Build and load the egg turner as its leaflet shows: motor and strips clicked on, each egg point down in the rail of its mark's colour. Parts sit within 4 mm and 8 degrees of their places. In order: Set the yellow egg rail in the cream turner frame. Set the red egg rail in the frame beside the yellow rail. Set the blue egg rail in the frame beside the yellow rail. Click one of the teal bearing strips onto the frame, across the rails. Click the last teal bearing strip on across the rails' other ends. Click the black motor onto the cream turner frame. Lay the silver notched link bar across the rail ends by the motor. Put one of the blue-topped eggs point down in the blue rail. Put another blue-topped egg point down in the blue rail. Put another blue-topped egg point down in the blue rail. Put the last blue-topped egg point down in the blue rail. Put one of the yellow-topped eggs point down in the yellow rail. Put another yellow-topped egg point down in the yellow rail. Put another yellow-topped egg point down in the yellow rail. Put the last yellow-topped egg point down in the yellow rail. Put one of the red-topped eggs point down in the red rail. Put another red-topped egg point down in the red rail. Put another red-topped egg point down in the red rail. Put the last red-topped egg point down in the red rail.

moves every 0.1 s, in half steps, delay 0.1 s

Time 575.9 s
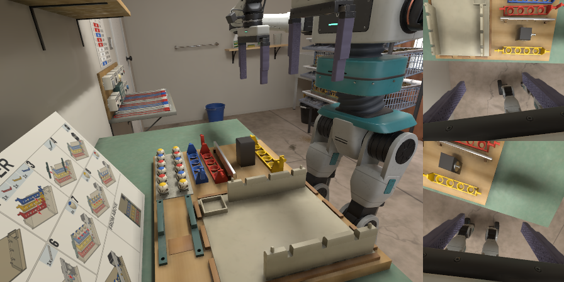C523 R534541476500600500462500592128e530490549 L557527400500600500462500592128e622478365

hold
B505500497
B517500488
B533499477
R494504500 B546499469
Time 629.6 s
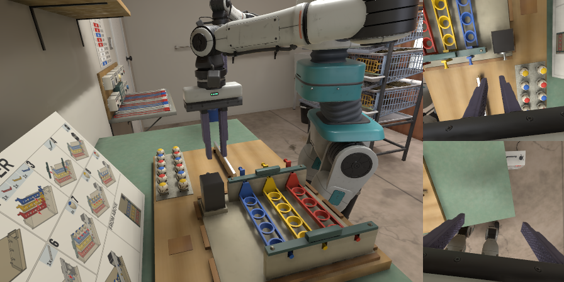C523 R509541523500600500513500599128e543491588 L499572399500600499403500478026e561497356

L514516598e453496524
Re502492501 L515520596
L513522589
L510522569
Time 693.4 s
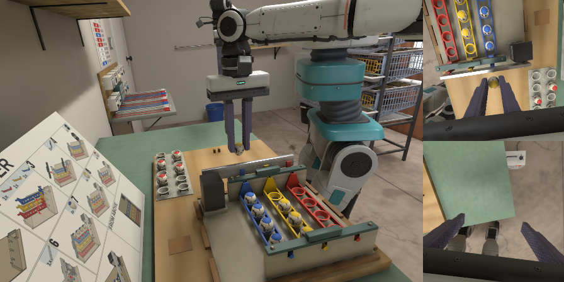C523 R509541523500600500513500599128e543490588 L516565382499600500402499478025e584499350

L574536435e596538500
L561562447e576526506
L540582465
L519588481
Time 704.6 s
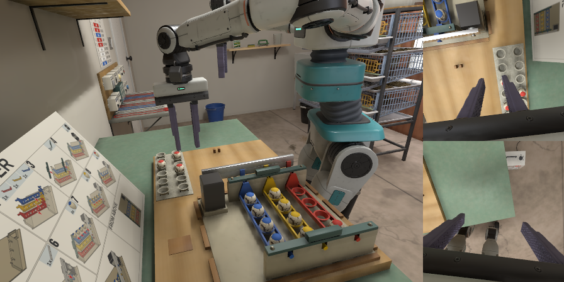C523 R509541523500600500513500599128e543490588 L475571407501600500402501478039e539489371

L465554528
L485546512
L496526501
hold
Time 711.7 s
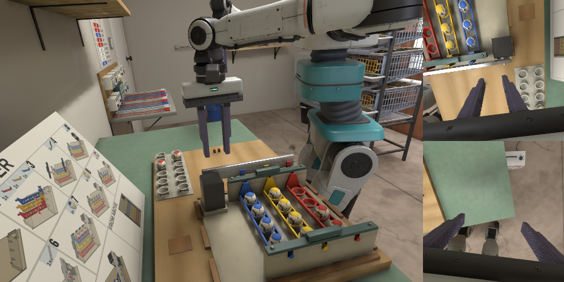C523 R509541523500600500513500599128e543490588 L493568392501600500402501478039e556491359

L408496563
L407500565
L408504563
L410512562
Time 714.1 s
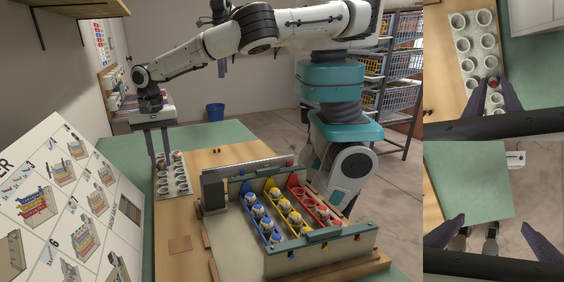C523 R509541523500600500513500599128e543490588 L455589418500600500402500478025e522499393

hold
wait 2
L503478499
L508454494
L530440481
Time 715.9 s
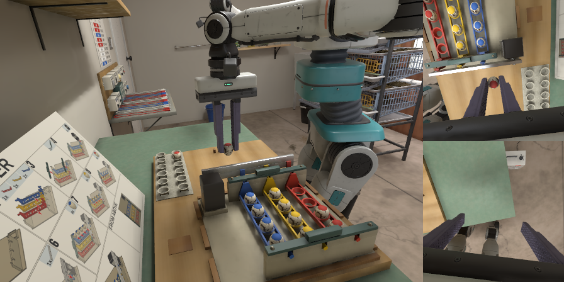C523 R509541523500600500513500599128e543490588 L510565385499600500402499478025e578498351

L592482443e603542492
L591484445e599548501
L593490446
L591506445e600524516
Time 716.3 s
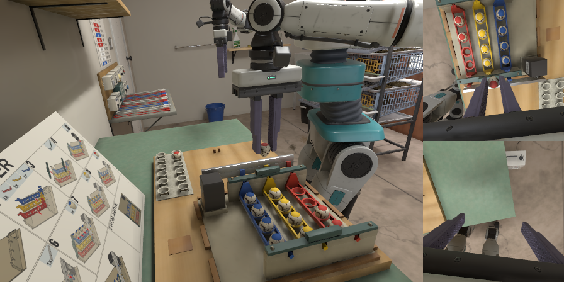C523 R509541523500600500513500599128e543490588 L530561373499600500402499478025e601508350

L586526448e601500521
L570554457
L551578469
L530590481e533506514
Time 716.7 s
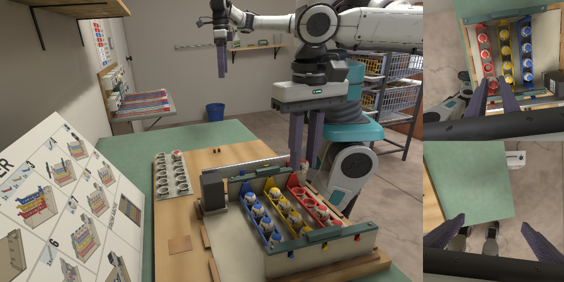C523 R509541523500600500513500599128e543490588 L545572364500600500402500478025e620508355

L514586490
L505564498
L502540501
L500518500
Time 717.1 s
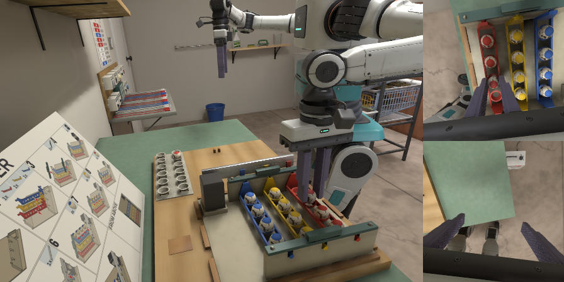C523 R509541523500600500513500599128e543490588 L547587363500600500402500478025e621508356

hold
hold
L500500500500500500510
hold
hold
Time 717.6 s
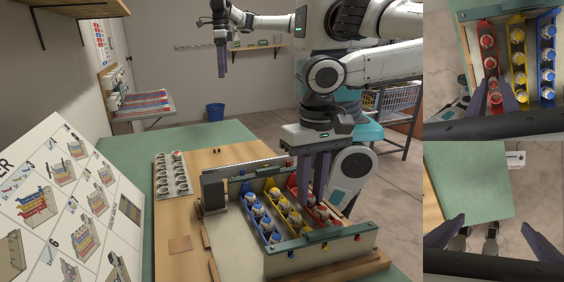C523 R509541523500600500513500599128e543490588 L547587363500600500402500478025e621508355

hold
hold
hold
L499478502
L497452503e506504502
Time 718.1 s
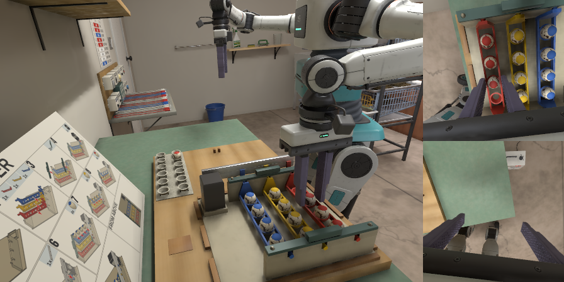C523 R509541523500600500513500599128e543490588 L547587363500600500402500478035e621508356

L491430507e496504499
L477418517500500500504e478500490
L456428535
L437448552
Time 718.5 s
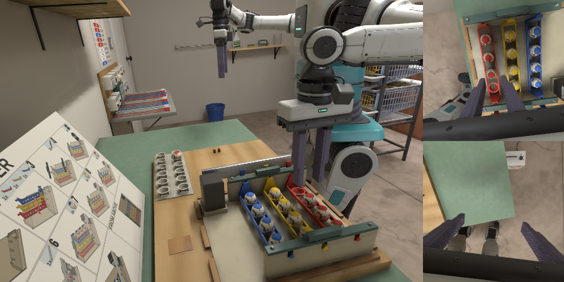C523 R509541523500600500513500599128e543490588 L543571366499600500402499478035e616508354

L425474563
L422496566
L422508566
L421510568
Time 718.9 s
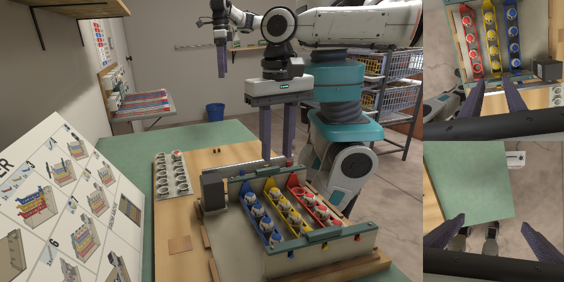C523 R509541523500600500513500599128e543490588 L527567379500600499402500478039e593501349

L421510568
L419510567
L420512565
L422512566e403474534
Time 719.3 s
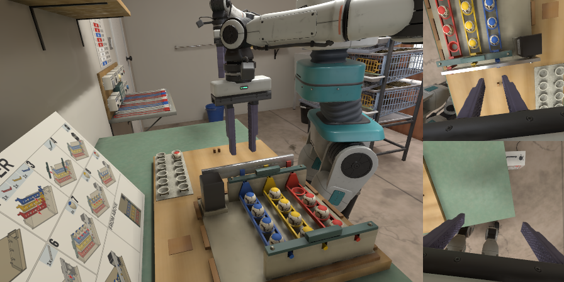C523 R509541523500600500513500599128e543490588 L510569394501600499402501478039e568496353

L422510566
L420508565
L419512567
L419512567
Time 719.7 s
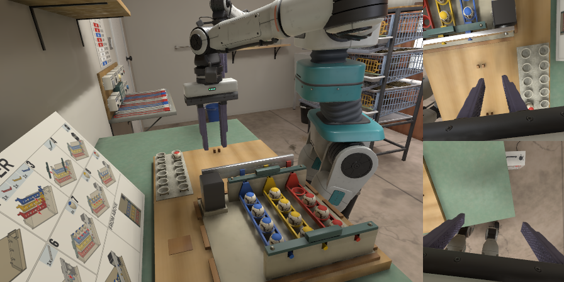C523 R509541523500600500513500599128e543490588 L493572409501600499402501478039e547492364

L422512566
L422514566
L423518562e433502576
L427524557
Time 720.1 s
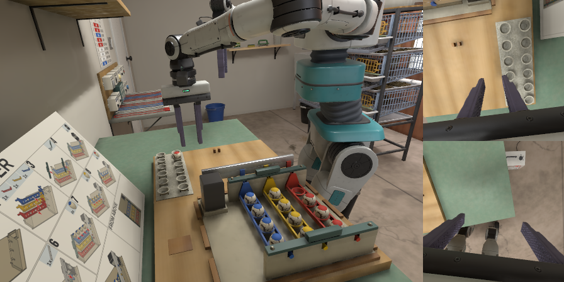C523 R509541523500600500513500599128e543490588 L475575424501600500402501478039e530492380

L447528543
L470528525
L485516507
hold
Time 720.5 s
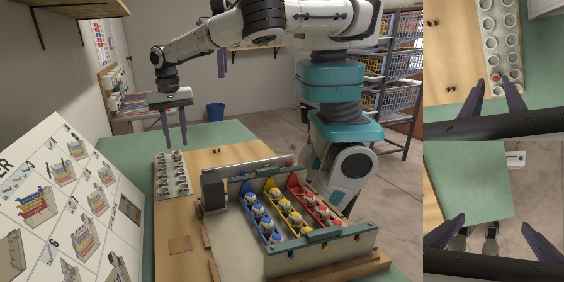C523 R509541523500600500513500599128e543490588 L466580432501600500402501478039e524495390

hold
hold
L500518500
L502536501
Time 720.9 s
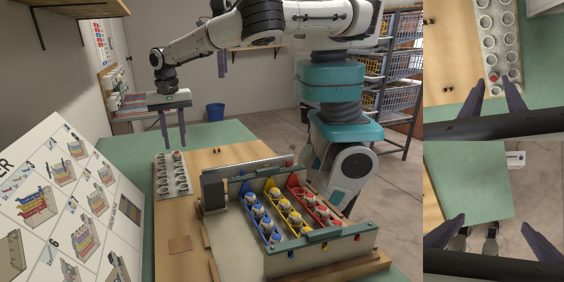C523 R509541523500600500513500599128e543490588 L465582432500600500402500478039e524496390

L502542501
L500536500
L500520500
L500506500
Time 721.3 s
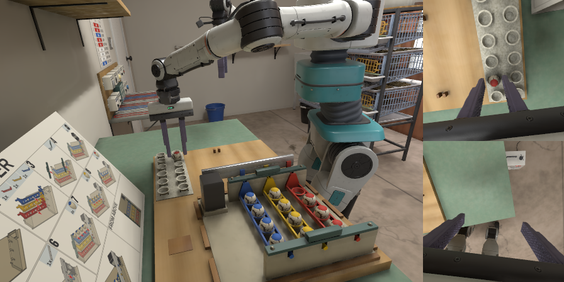C523 R509541523500600500513500599128e543490588 L466589432500600500402500478039e524499391

hold
L500500500500500500483
hold
hold
hold
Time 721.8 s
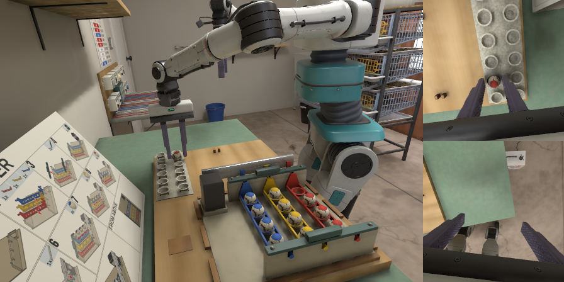C523 R509541523500600500513500599128e543490588 L465589432500600500402500478025e524499391

hold
hold
L505480498
L512458491
L535448474
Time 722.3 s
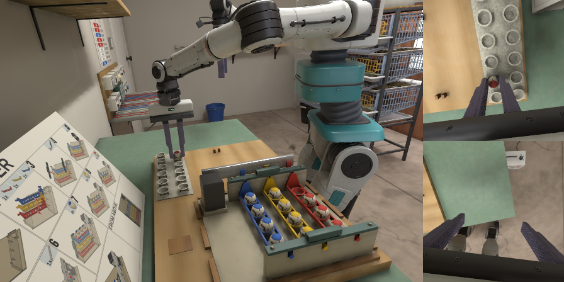C523 R509541523500600500513500599128e543490588 L466586432500600500402500478025e525497388

L560450455
L575460444
L581470439
L583476438
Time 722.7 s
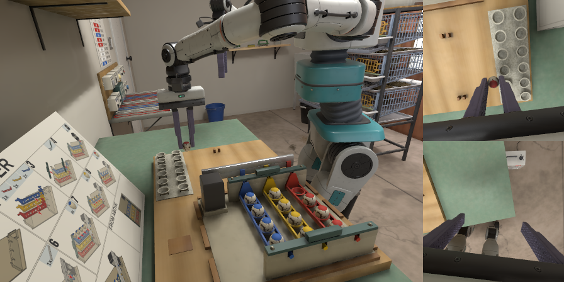C523 R509541523500600500513500599128e543490588 L479577422499600500402499478025e538493372

L585478439e581494433
L585478439501500498500e588498438
L585478439
L583480438
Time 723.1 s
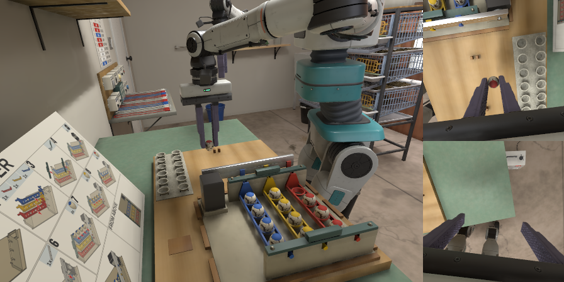C523 R509541523500600500513500599128e543490588 L500571407499600500402499478025e557493358

L583480438
L585480439
L586478437
L584480436
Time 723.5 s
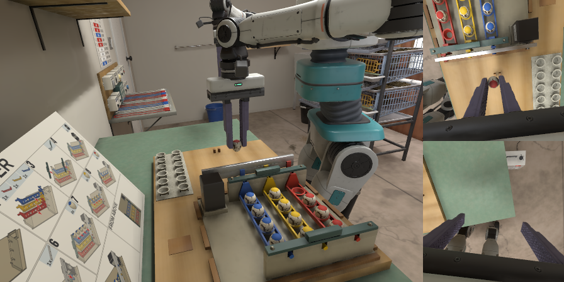C523 R509541523500600500513500599128e543490588 L516567395499600500402499478025e581498350

L583482438e612540495
L583494438
L583514440
L572544447
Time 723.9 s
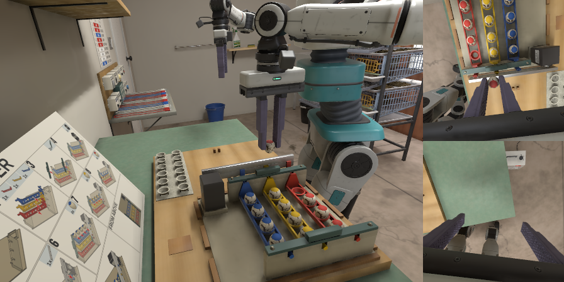C523 R509541523500600500513500599128e543490588 L536565380499600501402499478025e606506351

L554570460e576516520
L534584476e544508513
L515582488e515504505
L506562496
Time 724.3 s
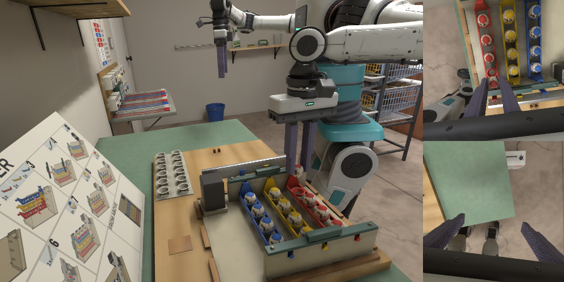C523 R509541523500600500513500599128e543490588 L544580374500600501402500478025e617509354

L501538498
L501516498
L500504500
hold
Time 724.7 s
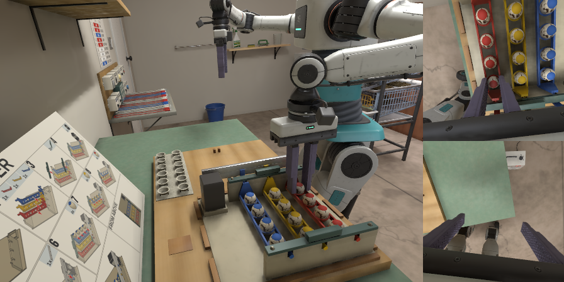C523 R509541523500600500513500599128e543490588 L544587374500600500402500478025e616508354

hold
L500500500500500500510
hold
hold
hold
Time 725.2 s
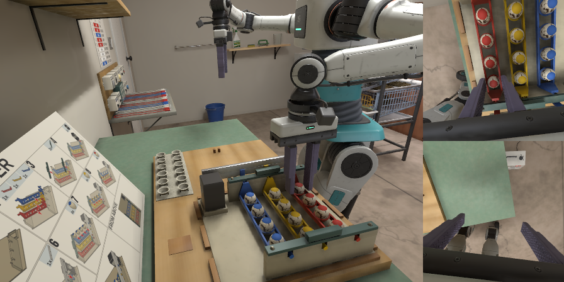C523 R509541523500600500513500599128e543490588 L545587374500600500402500478035e616508354

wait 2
L500482500
L500460500
L496438499e504506501
L489422496500500500540e490506499
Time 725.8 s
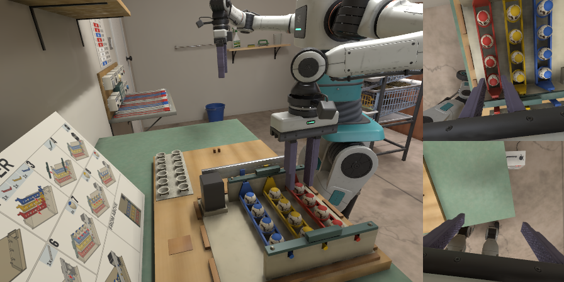C523 R509541523500600500513500599128e543490588 L545581374500600500402500478035e617508354

L472420488500500500540e469500491
L456424480501500498540e448492484
L445432476501500498540
L444440478500500500540
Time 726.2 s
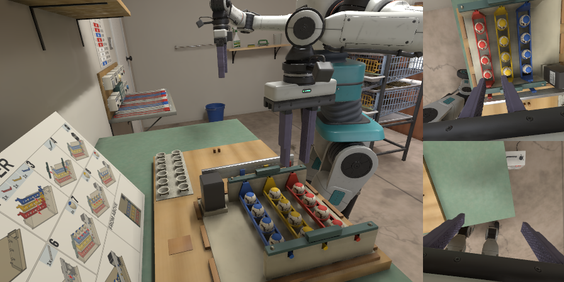C523 R509541523500600500513500599128e543490588 L537564371500600501402500478045e608507351

L455460482500500500540
L469480487498500499540
L483492494498500499540
L494498498499500502520
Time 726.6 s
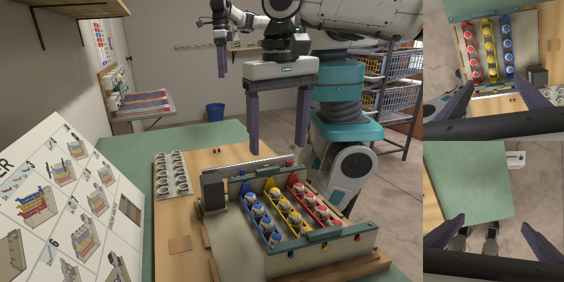C523 R509541523500600500513500599128e543490588 L529557367500600500402500478111e600504350

hold
L500500500500500500500
hold
hold
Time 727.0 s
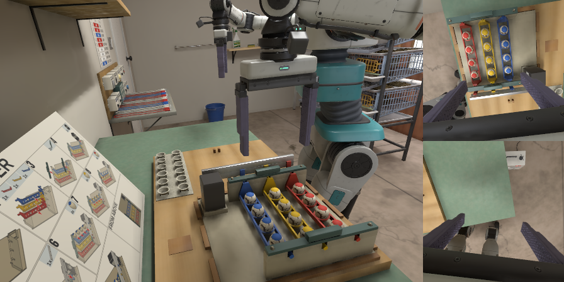C523 R509541523500600500513500599128e543490588 L528556367500600500402500478120e600504350

hold
hold
hold
hold
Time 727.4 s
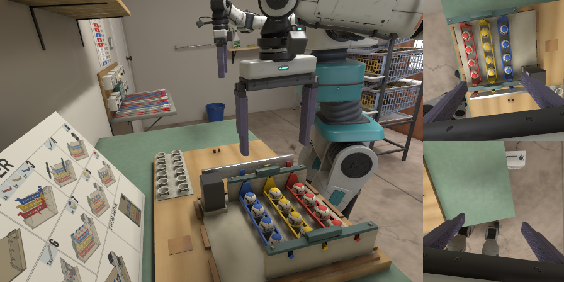C523 R509541523500600500513500599128e543490588 L528556367500600500402500478120e600504350

hold
hold
hold
hold
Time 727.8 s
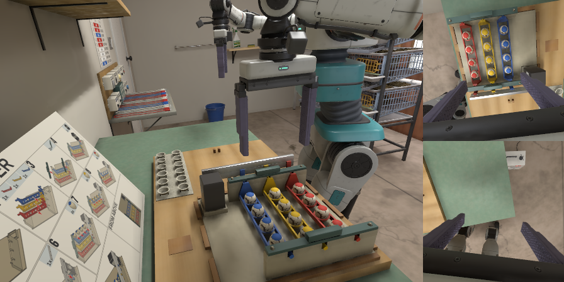C523 R509541523500600500513500599128e543490588 L528557367500600500402500478120e600504350

done
